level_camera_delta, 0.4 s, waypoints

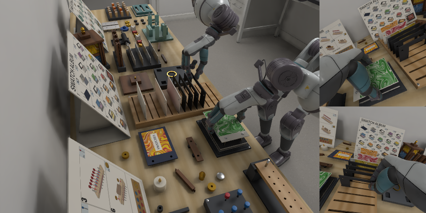R 140 543 791, -1 95 -31, -100 -4 -8, 0, tips 21 45 153, 25 71 155, 9 55 93. L 229 588 557, -6 99 11, 95 2 31, 98, tips 21 2 153, 29 -117 154, 7 -115 155. Base. Camera 650, 0 67 74, 100 1 0

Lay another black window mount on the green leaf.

R500500500500500500501t500504500i500495500m500500500 L500506500502500500485t501488501i500510501m500502500 B500500500
